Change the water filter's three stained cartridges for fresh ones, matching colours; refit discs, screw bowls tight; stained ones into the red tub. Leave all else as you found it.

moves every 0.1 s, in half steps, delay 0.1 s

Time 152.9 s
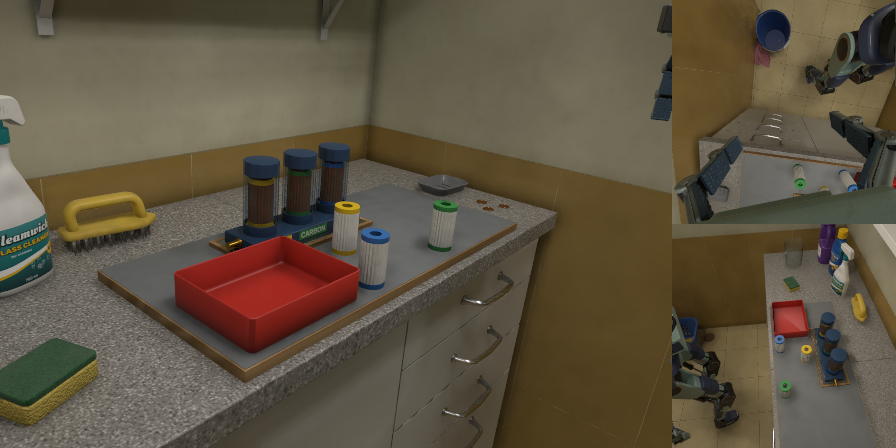C521 R626531448500600500471500404138e609437365

hold
B502498500
B507491500
B513483500
B518476500
B522472500
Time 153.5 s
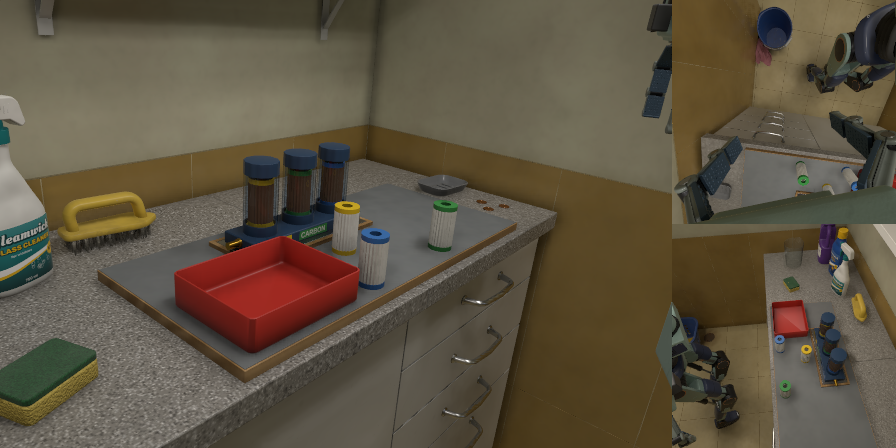C521 R623531454500600501471501404138e607437369

B523470499
B523471499
B520474500
B515480500
B509488500
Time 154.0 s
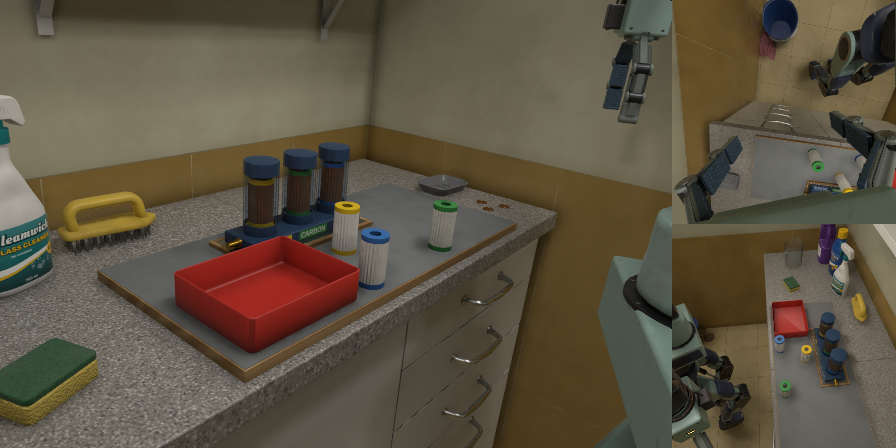C521 R617531472500600500471500404138e600437387

B504496500
hold
hold
hold
hold
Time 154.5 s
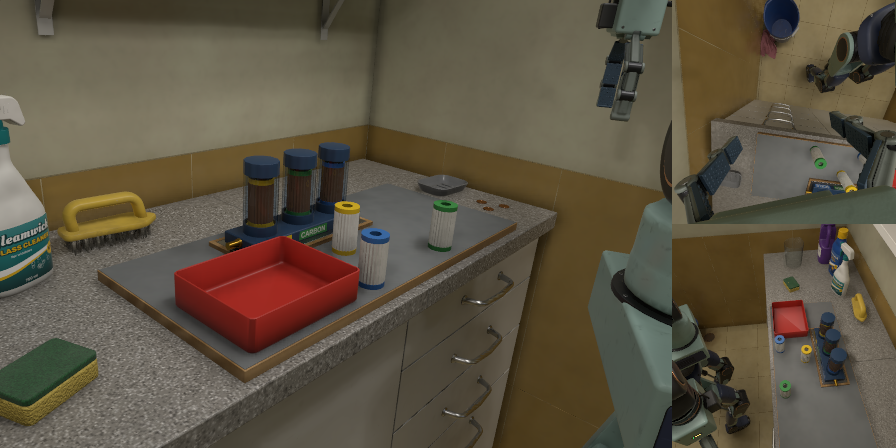C521 R616531474500600500471500404138e599437391

R496500501500502500460
R476502502500514500460
R452504505499532498460
R427506507499554498460
R413506509500572500460
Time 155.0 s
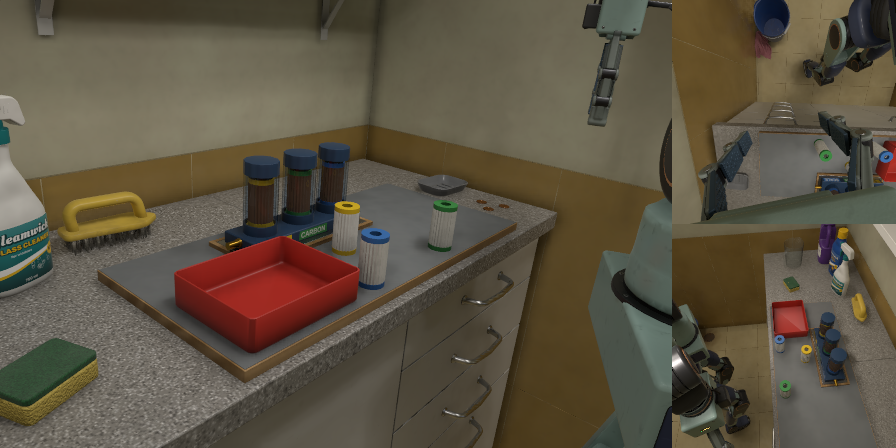C521 R608532475501600500455500411105e597437391

R413506509500582500500
R418506510500586500500
R424506510501588502500
R426506510501590502500
R430504509501588502500
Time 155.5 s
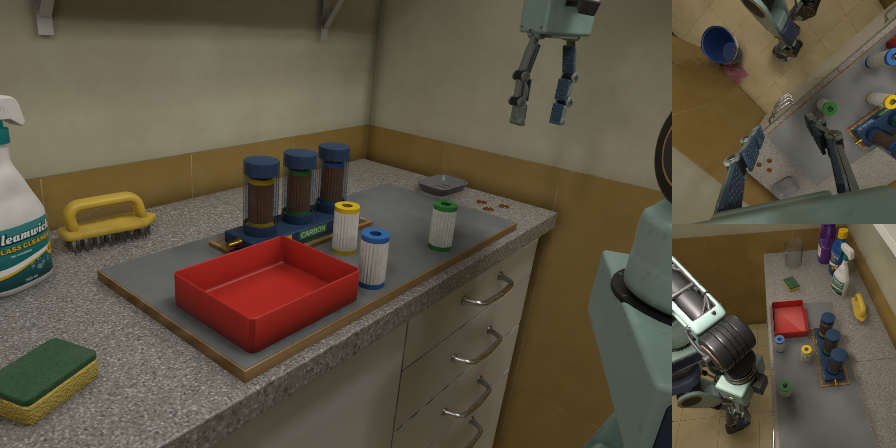C521 R586534478500600500405500470072e591437393

R431504506500588500500
R433506506500590500500
R434504508502588499500
R436504509502588499500
R436506507501588502500
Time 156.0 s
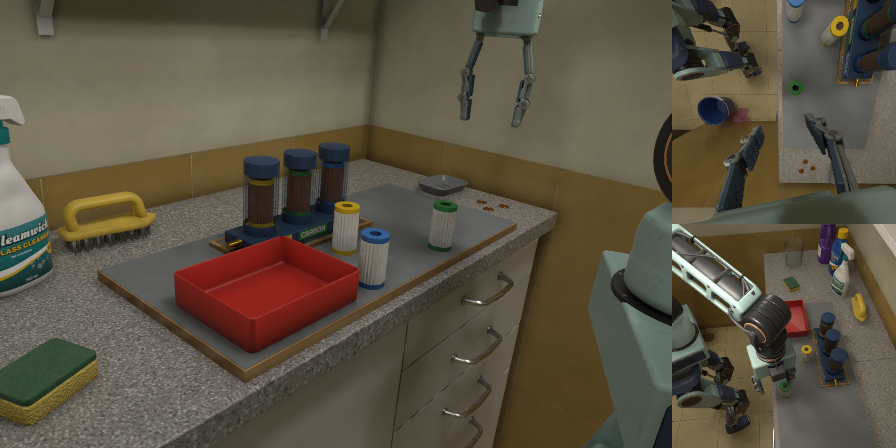C521 R568535479500600500410501543072e585439397

R436504507501588502500
R436504507500588500500e477510515
R434504508502588499500
R432506508502588499500
R427506507502588499500
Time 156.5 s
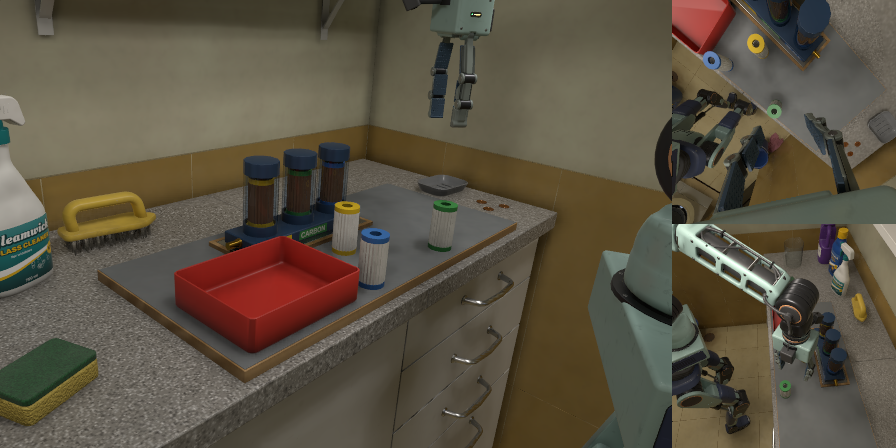C521 R551536481500600500472500596072e577442401

R425506508500588500500
R420506510501590502500
R418506510502586501500
R413506509502578499500
R420506510502566499500
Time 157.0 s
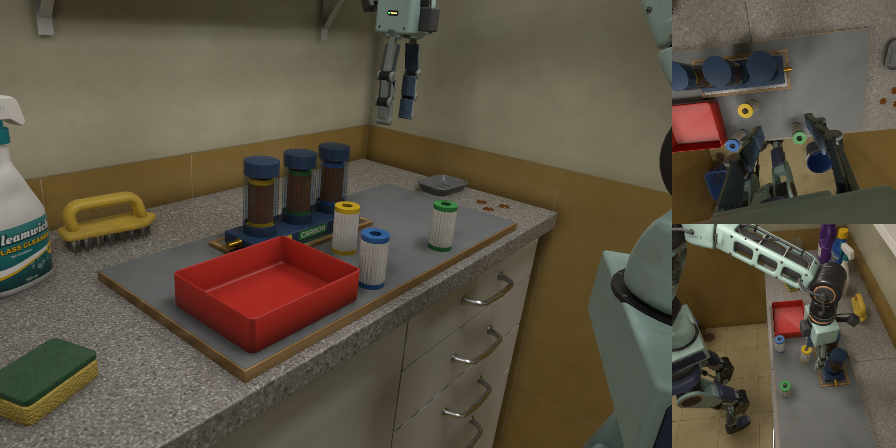C521 R527538484500600500559500581072e564447405

R440504508502546501500
R464502504501526502500
R482500501501512502500
R492502502500506500500
hold
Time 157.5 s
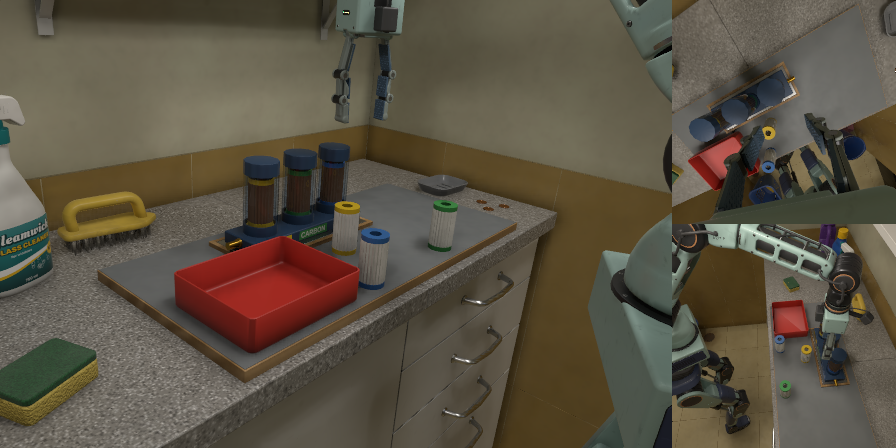C521 R515539485500600500581500559072e555453408

hold
hold
hold
R485510512500502500500
R470524527500506500500e469534523
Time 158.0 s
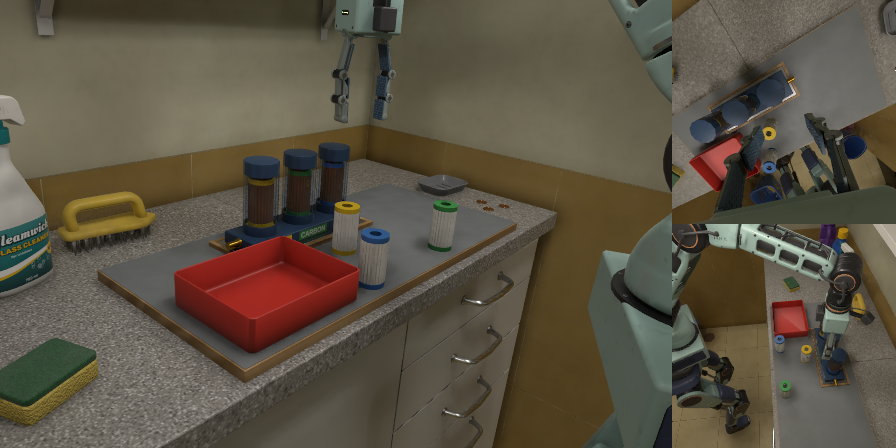C521 R514539485500600500582500558072e555453408

R460540536500510500500e446550523
R458550536500514500500e435562520
R466558526502514501500e439558511
R479564516502514501500e452546501
R493552506e471528500
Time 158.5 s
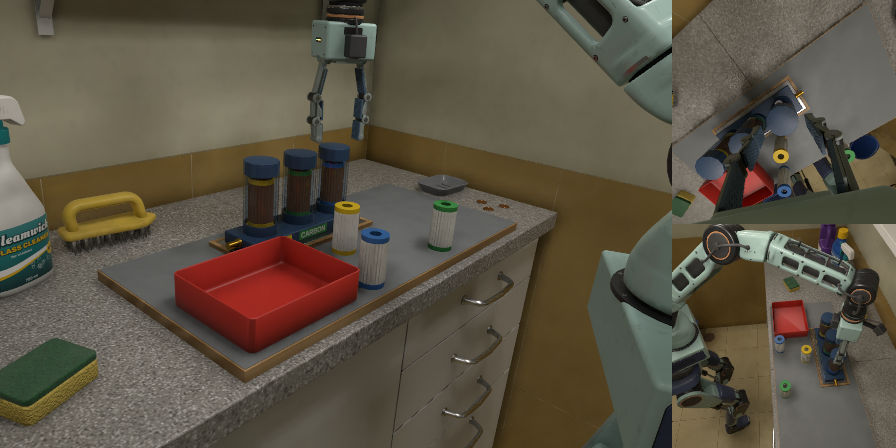C521 R505552494500600500588500548072e541467414

R499538502
R502520499500500500500
R500506500
hold
R500500500500500500475
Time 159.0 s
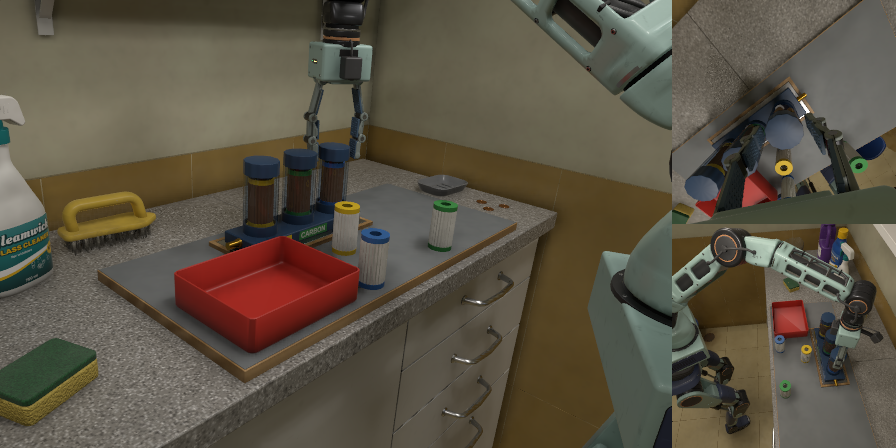C521 R504559494500600500589500546072e537472414

hold
hold
hold
hold
hold
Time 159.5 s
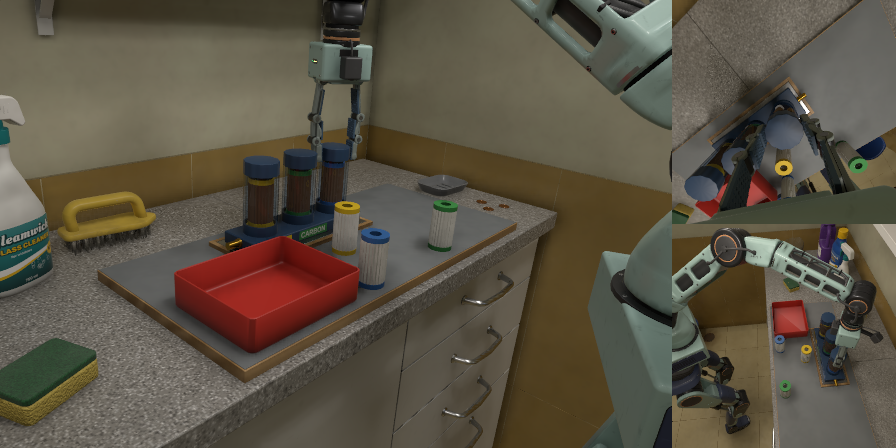C521 R504559494500600500589500546057e537472414

hold
hold
R500500500500482500500
R498500501500462500500
R498500501500442500500
R498500499500424500500
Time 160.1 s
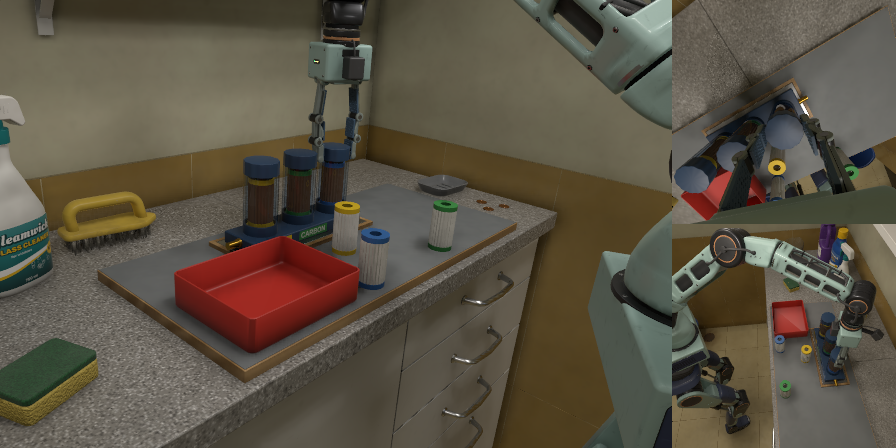C521 R504559494500600500579500562057e538471415

R498500499500404500500
R497500497500390500500
R497500497498386501500
R497500497498386501500
R498500494498386501500
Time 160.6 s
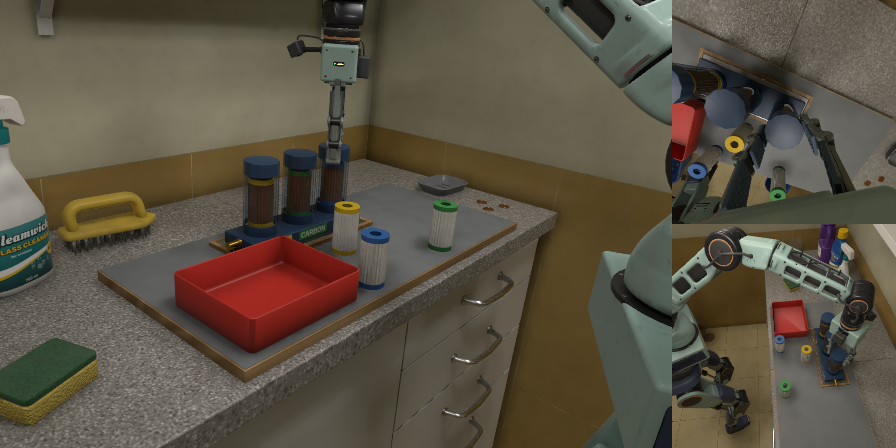C521 R504559494500600500494500600057e542469417

R498500494498384499500
R498502494498384499500
R500502494498384499500
R500502494496386499500
R502502493496384499500
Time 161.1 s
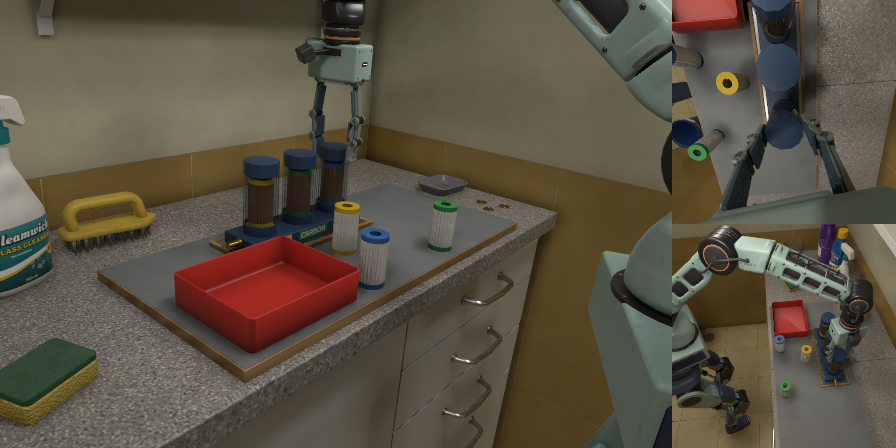C521 R504558494499600501408499540057e548467419

R502502493495384497500
R502502493497384497500
R504502493497384497500
R505502495497386497500
R505502495499384496500
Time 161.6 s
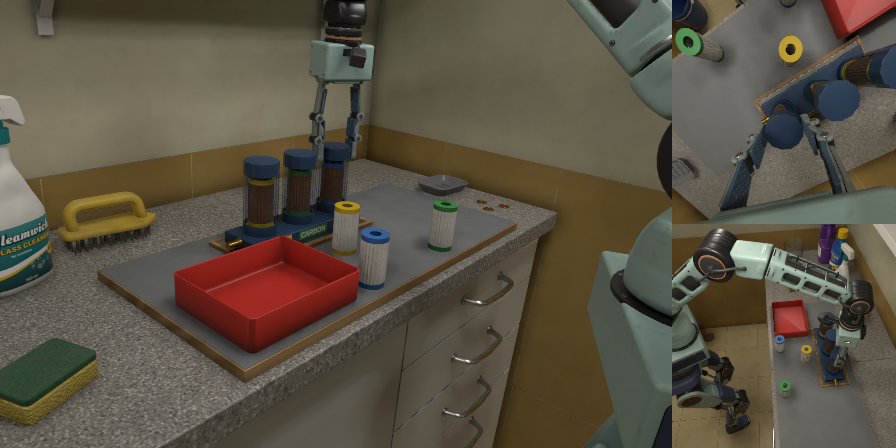C521 R504558494498600501423499437057e554466423

R505502495499384496500
R505504496499386496500
R505504496499384496500
R505504496499384496500
R504504499499384498500
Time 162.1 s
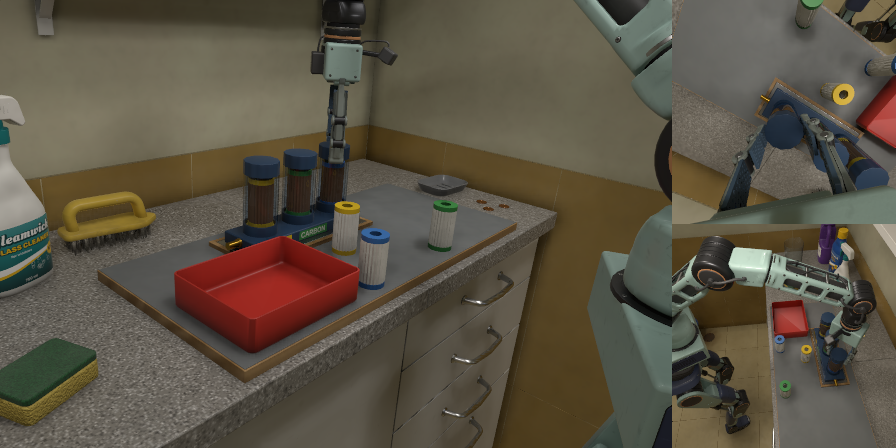C521 R504558494499600500521500402057e559467427

R504504499499386498500
R504504499499384498500e524508520
R502504499498384499500
R502504499498384499500
R500504500498384499500
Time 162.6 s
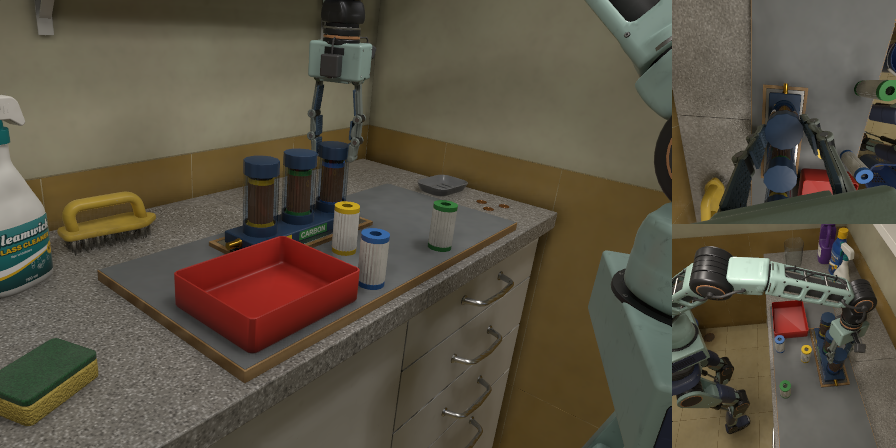C521 R504558494499600501596501473057e564469432

R500504500498386499500
R499504498498402499500
R499504498499422498500
R498504499499448498500
R498506499499470498500
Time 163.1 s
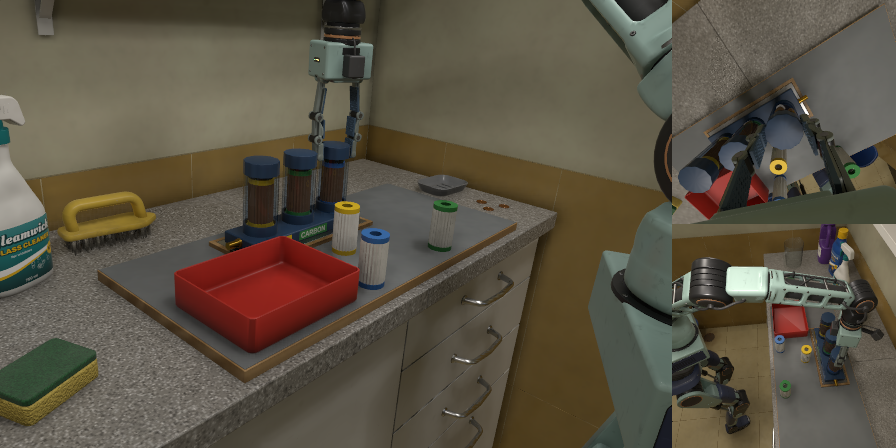C521 R504558494499600500581501559057e568471435

R498506499499486498500
hold
hold
R500500500500500500500
hold
hold
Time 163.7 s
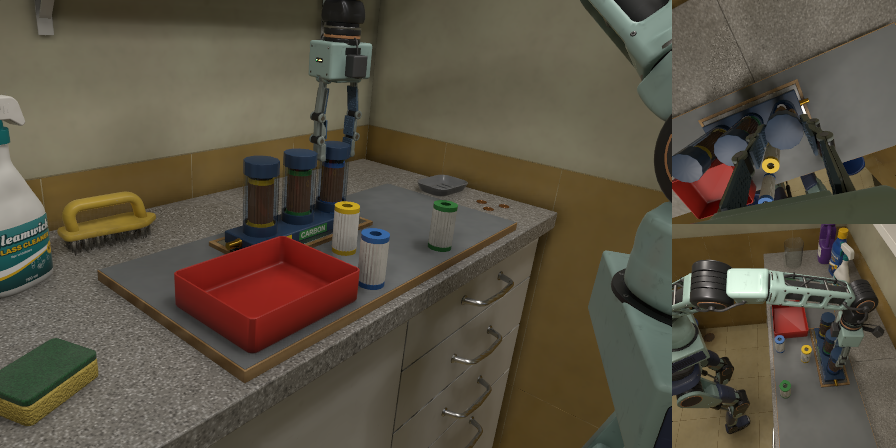C521 R504558494499600500574501567057e569472436

hold
R498500501500500500513
hold
hold
hold
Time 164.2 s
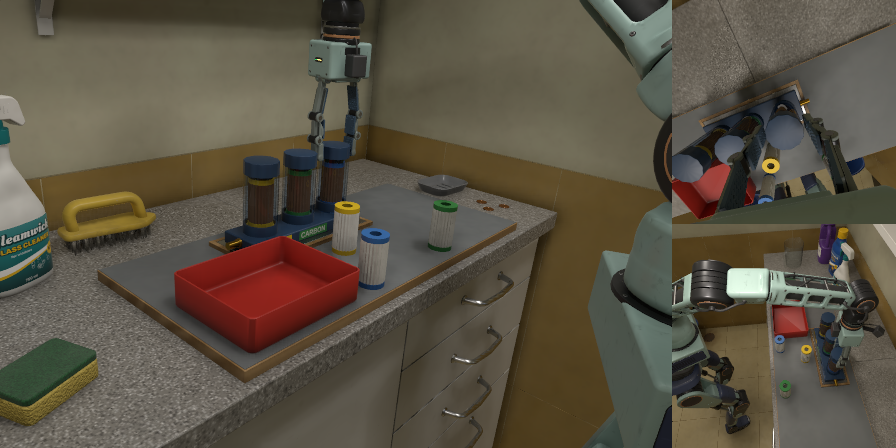C521 R504557494499600500574501567070e568472436

R502502499500504500500
R501502498499524498500
R503504497499550498500
R503504497502578499500
R502500499502598499500
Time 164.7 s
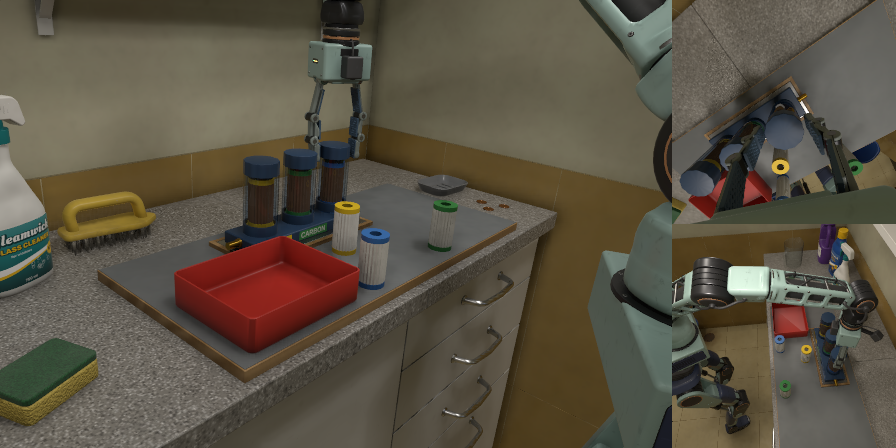C521 R504558494500600500590500544070e567471435

R500498500500606500500
R500500500500610500500
R500500500502610499500
R500498500502610499500
R500500500502612499500
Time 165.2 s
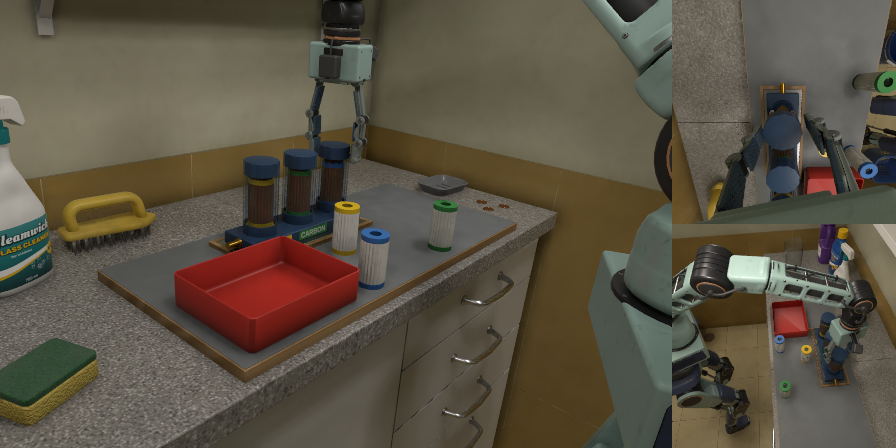C521 R505558494500600500590500456070e563469431

R500500500500610500500
R500498500500608500500
R500498500502608499500
R500500500502610499500
R500500500502612499500
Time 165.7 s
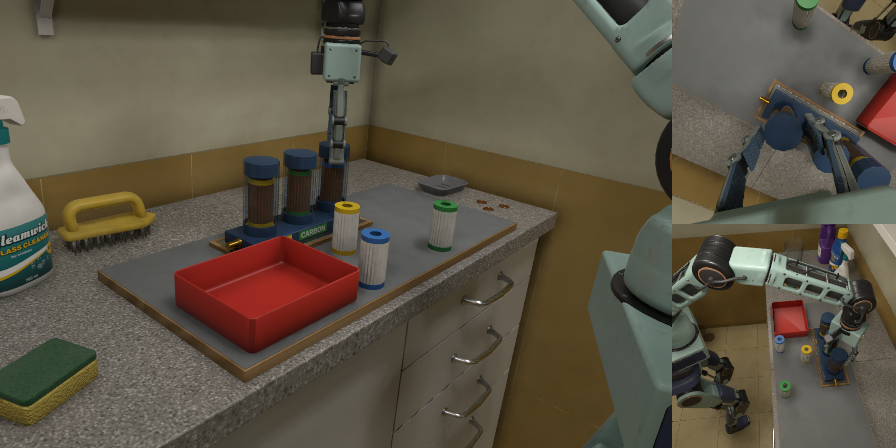C521 R504558494500600500496500400070e558467427

R500500500500610500500
R500500500500610500500
R500500500502610499500
R500500500502610499500e489498491
R500500500501610502500
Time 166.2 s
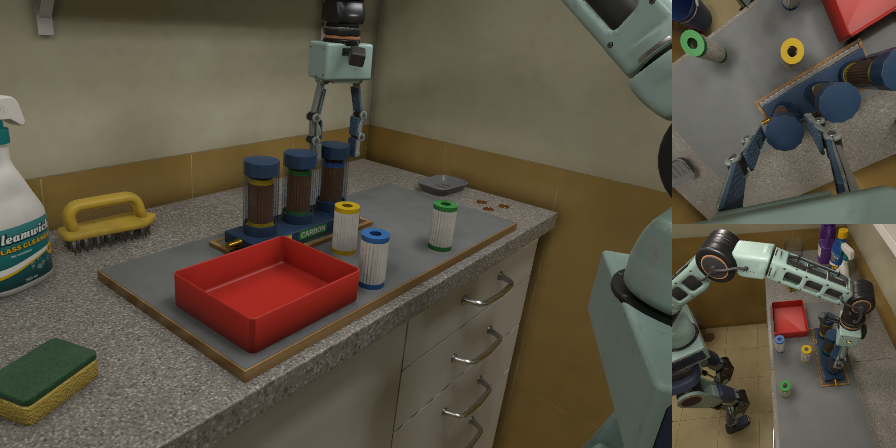C521 R504558494500600500411500454070e552467423

R501500502501610502500
R498500499500610500500
R499500498499610498500
R500500500502610499500
R500500500502608499500
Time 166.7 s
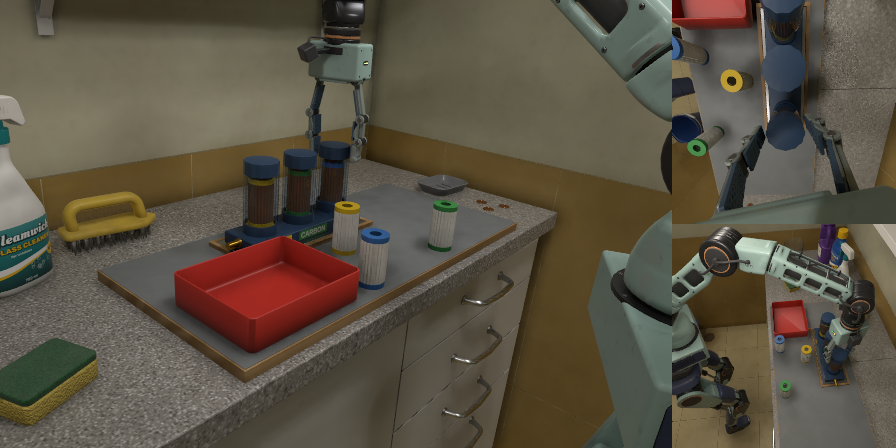C521 R505558494500600499416500555070e548467421

R500498500500608500500
R500500500500608500500
R500500500502610499500
R500500500502610499500
R500500500500610500500
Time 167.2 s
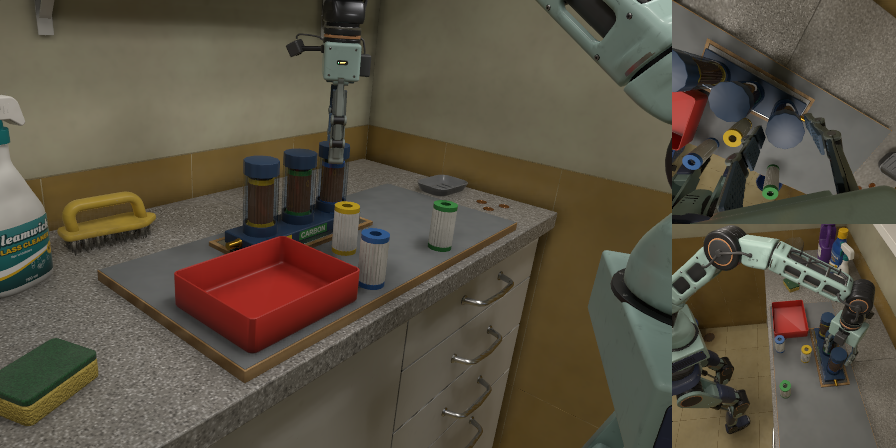C521 R504558494500600500505500600070e543468417

R500500500500608500500
R498500501502598499500
R500500500502582499500
R500500500500558500500
R500500500500536500500
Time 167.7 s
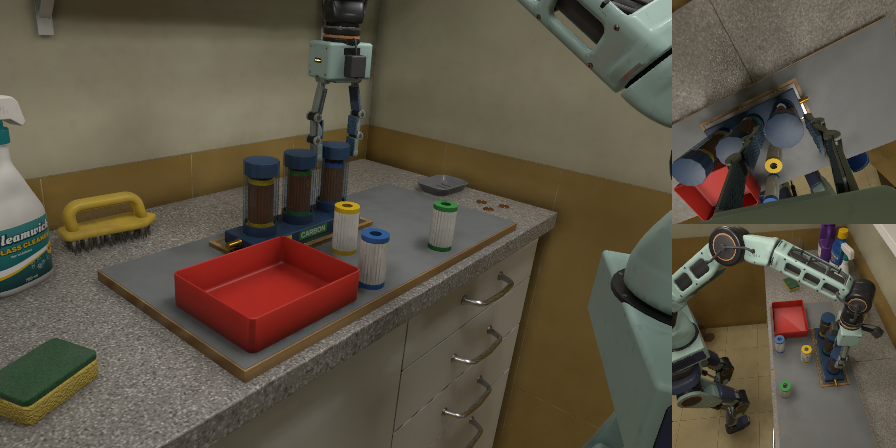C521 R505558494500600500581500558070e538470414

R500500500500520500500
R500500500500510500477
R500500500500504500500
hold
hold
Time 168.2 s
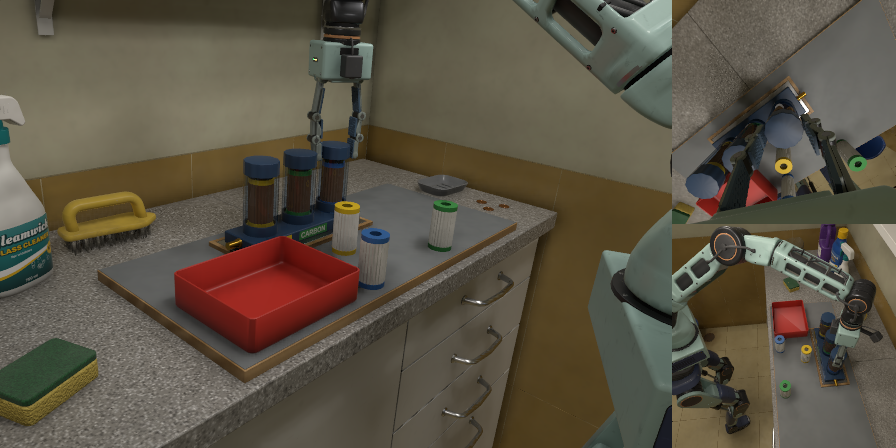C521 R505558494500600500589500546057e537471414

hold
hold
R500500500500498500500
R500500500500478500500
R500498500500450500500
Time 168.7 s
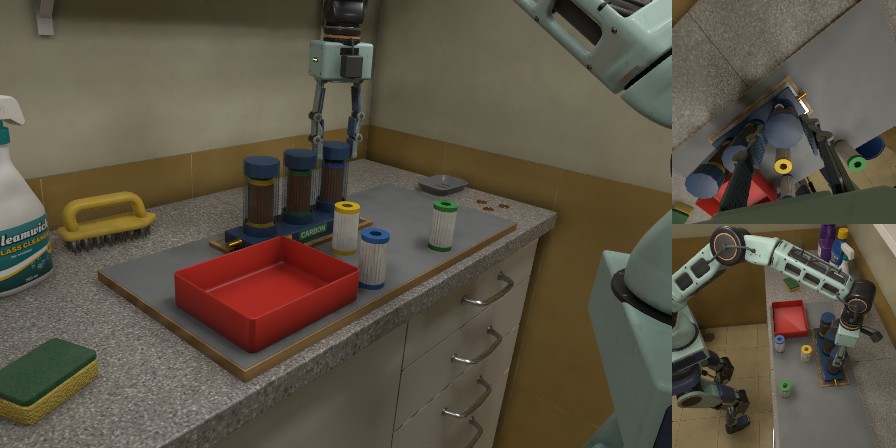C521 R505558494500600500587500549056e537471414

R500500500500422500500
R500500500500400500500
R499500498498390501500
R498500499498386501500
R498500499498386501500
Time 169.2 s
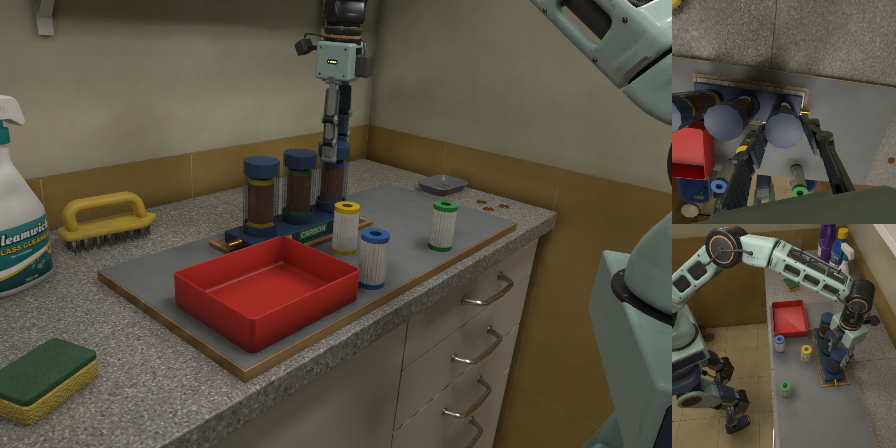C521 R505558494500600500521500598056e541469416

R497500497498388501500
R499500496498386501500
R499500496498386499500
R498500494498388499500
R498500494496386499500
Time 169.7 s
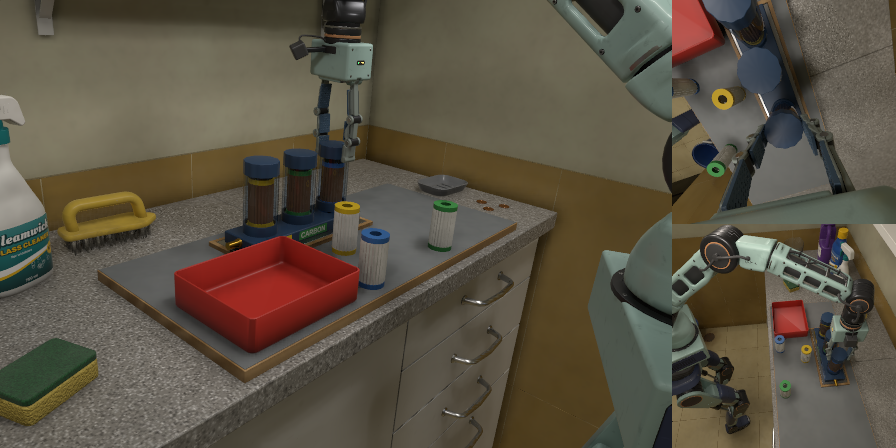C521 R505558494500600501431499573056e546467419

R500500494496386499500
R500500494495386497500
R502500493497386497500
R502500493497388497500
R502500493497390497500
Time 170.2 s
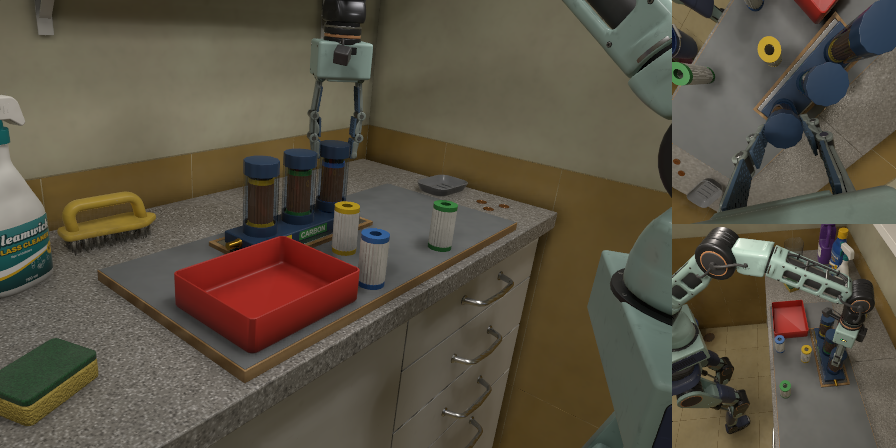C521 R504558495499600501407499463056e552466422

R504500493497388497500
R505500495497388497500
R505500495497386497500
R505500495499386496500e522506519
R505500496499386496500
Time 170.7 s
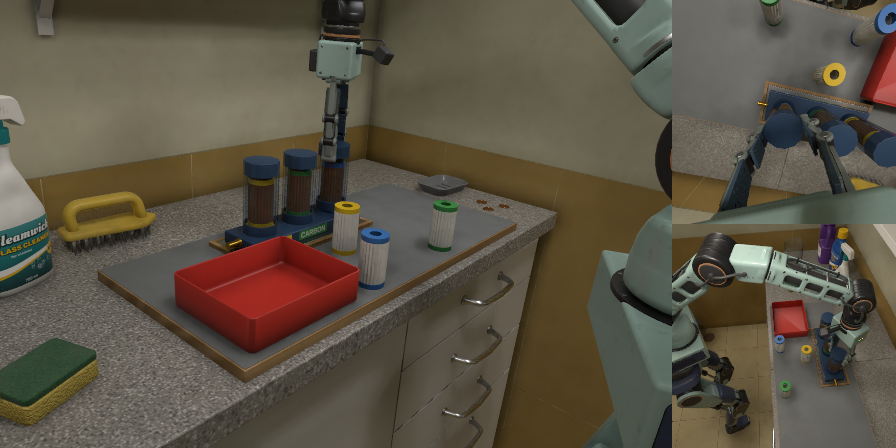C521 R504557494499600500488500401056e557466426

R505500496499388498500
R505500496499388498500
R506500498499388498500
R504500499498386499500
R504500499498388499500
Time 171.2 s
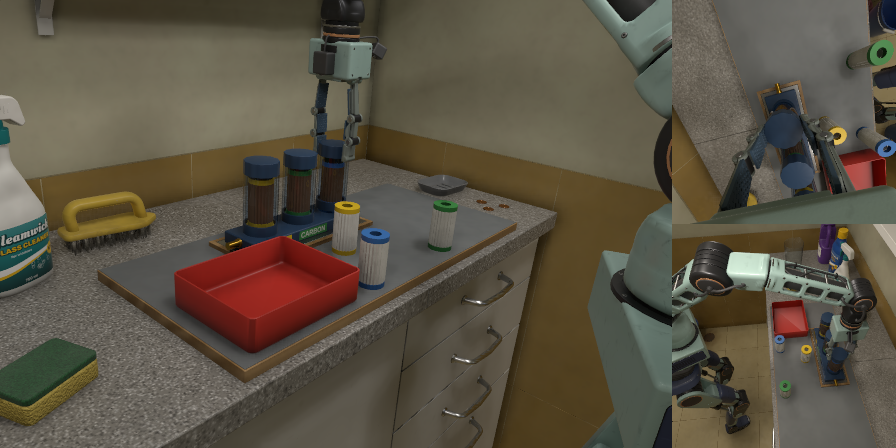C521 R504557494499600501575501434056e562468430

R504498499498388499500
R504498499498388499500
R502496499499388496500
R502494499499402496500
R500496500499424498500
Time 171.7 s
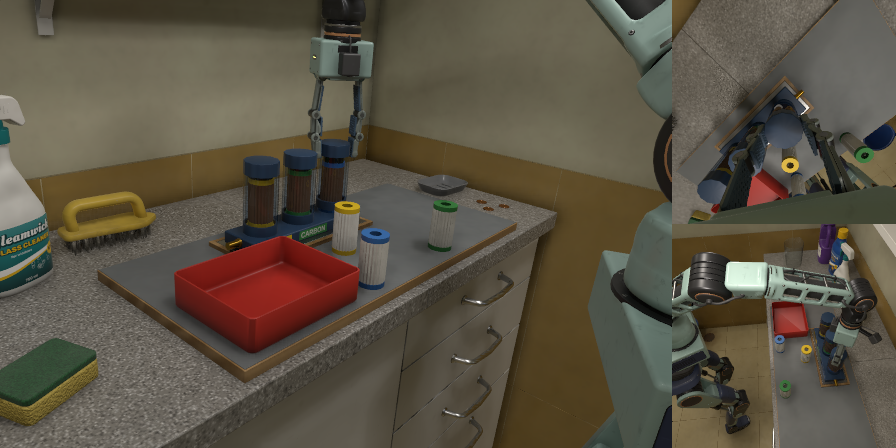C521 R504557494499600501594501534056e567470433

R500498500498454501500
hold
R500500500500498500500
hold
R500498500
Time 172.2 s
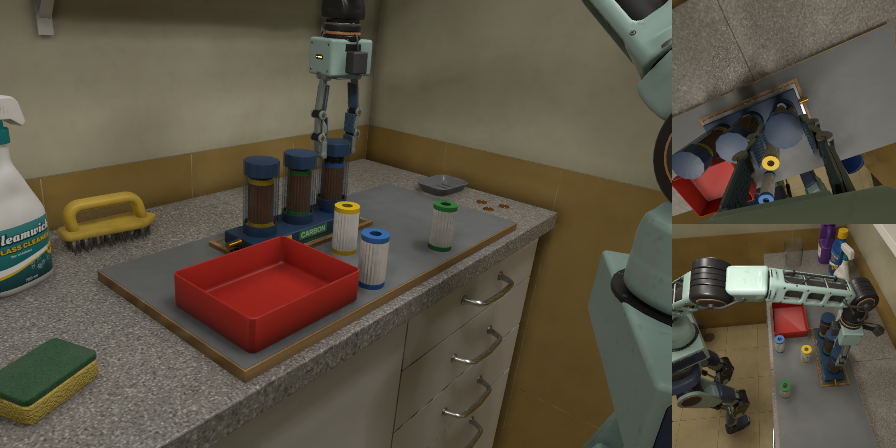C521 R505556494500600500575500566056e568471435

R500480500
R500456500
R499430498
R499414498e500490492
R500404500e499496496
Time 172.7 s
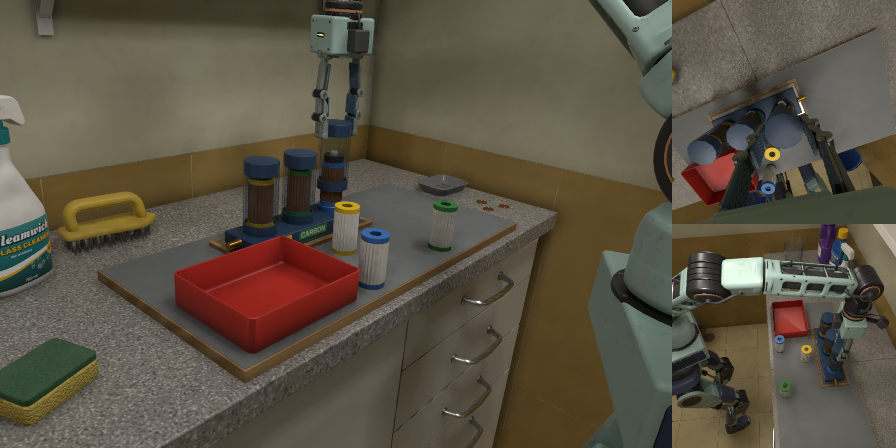C521 R504545494500600500575500566056e568469433

R500404500500502500500e496502499
R511418493500508500500e502490493
R527436484500518500500e518472483
R543462474500526500500e541456474
R553492465500530500500
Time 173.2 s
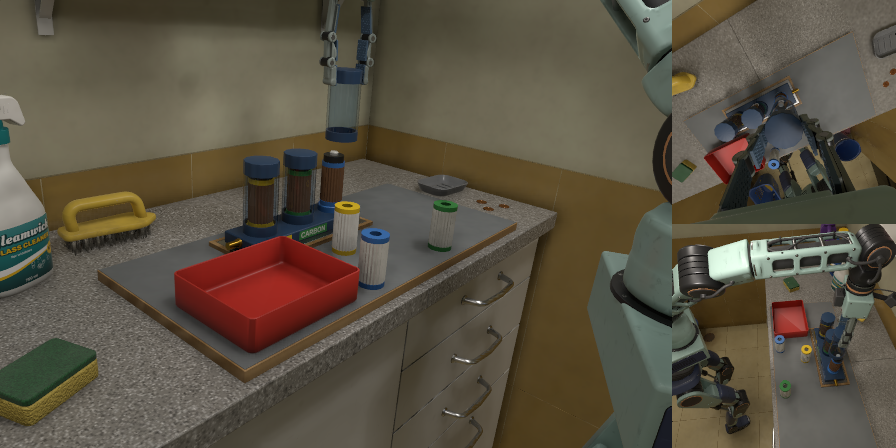C521 R508523491500600501581500559056e570465431

R558526461498538501500
R558552461498546501500
R547572468499548498500
R535580476499548498500
R526586482500550500500
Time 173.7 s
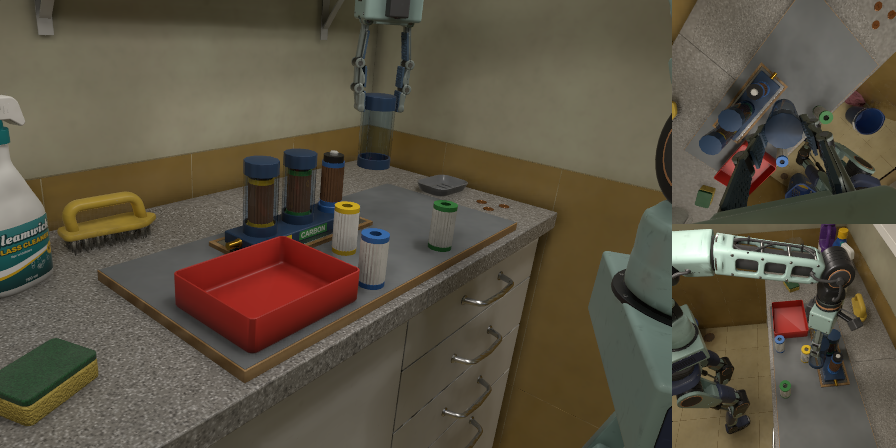C521 R522535482500600501597500523056e584452421

R525592485500550500500
R523592485500542500500
R521588486500534500500
R514572490500522500500
R507554496500512500500
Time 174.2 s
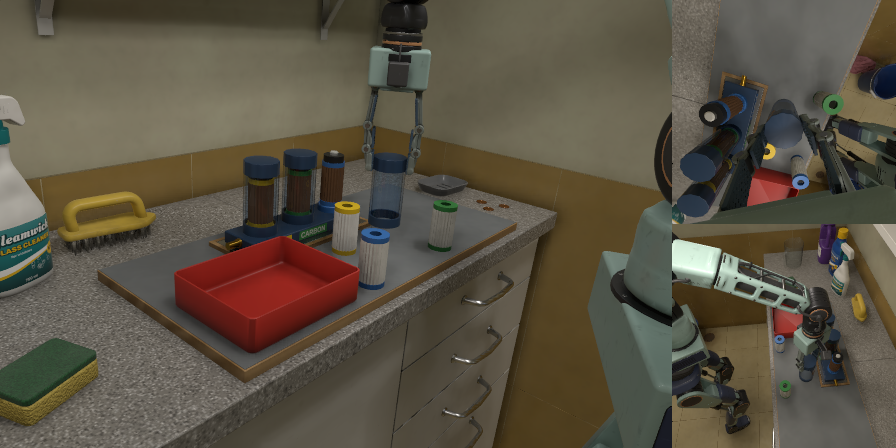C521 R528558478500600500599500485056e585452421

R502532499
R500516500
R499506498
R498506501500500500516
R498506501
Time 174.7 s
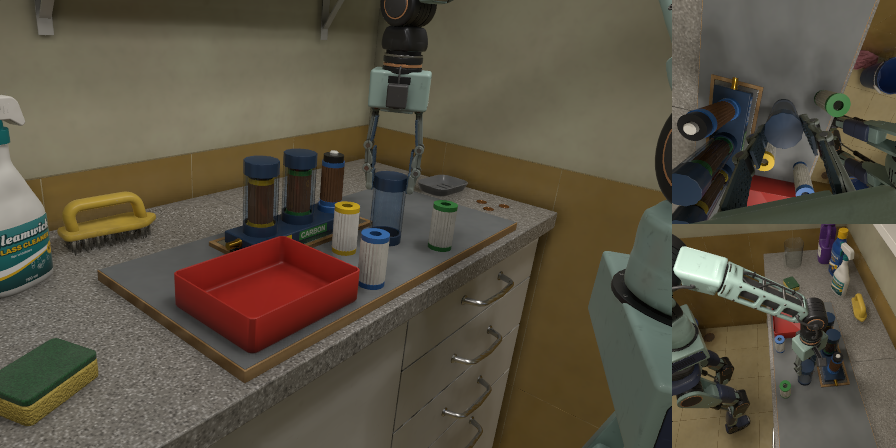C521 R529566478500600500598500480056e584454423

hold
hold
hold
hold
R500474500
R498446501500502500484
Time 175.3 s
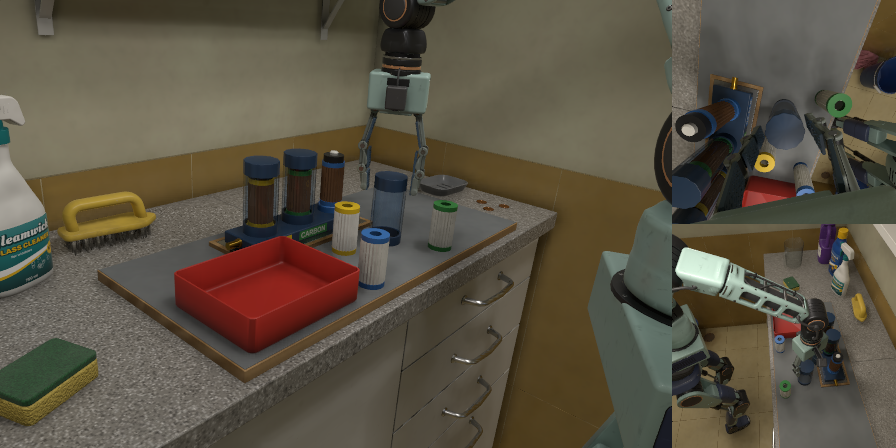C521 R529567478500600500598500480072e584454423

R486432508500510500500
R468436521500520500500
R444448536500534500500
R426462549500544500500
R421478553499544498500
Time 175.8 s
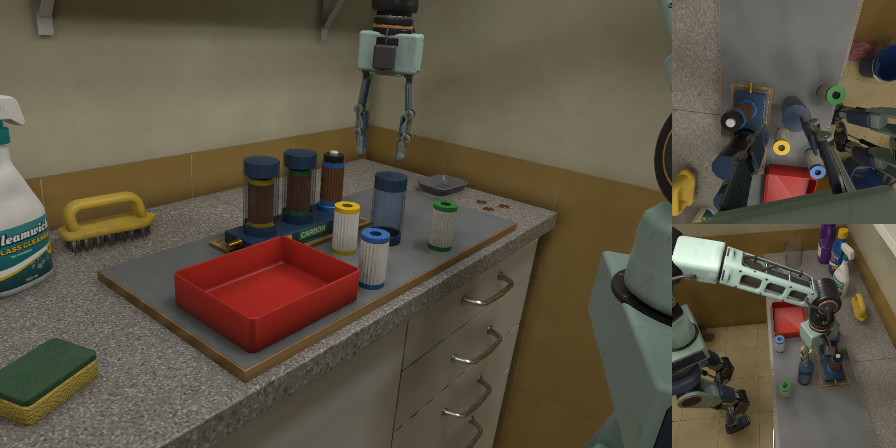C521 R522551482500600500594501465056e580454421

R426494549500540500500
R444524536502534499500
R463550525502526499500
R481556514
R495544505502504501475
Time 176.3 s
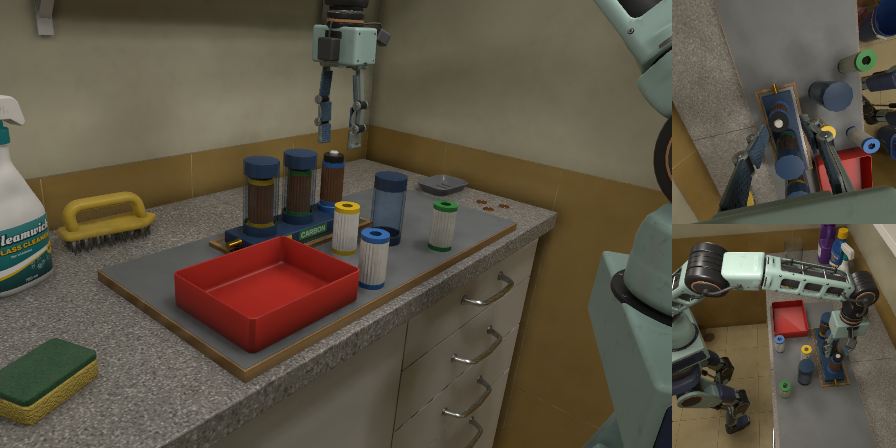C521 R505553493501600499576499435056e564468431

R502524499
hold
hold
hold
hold
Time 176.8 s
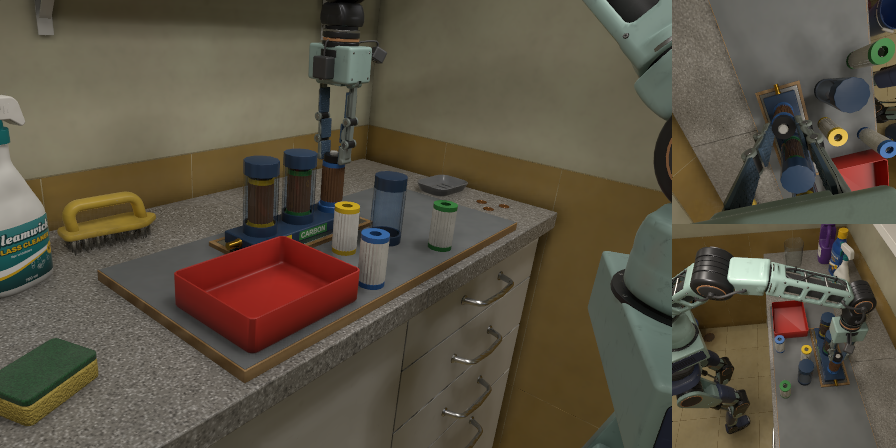C521 R504559494500600501575500433037e564469432

R502502499498498501493
R502502499498498501504
R502502499499500498500
hold
hold
